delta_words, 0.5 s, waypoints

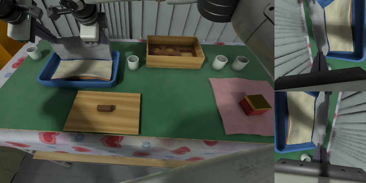R -137 315 498, 2 82 57, 2 -57 82, 2. L -345 314 501, 1 83 56, -2 56 -83, 2. Base. Head -12 53. Camera 457, 0 80 60, 100 0 0

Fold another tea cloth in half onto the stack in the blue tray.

R down 10 near 31 tipnear 2 close 1 L left 1 down 10 near 32 tipnear 1 close 1 B500500500
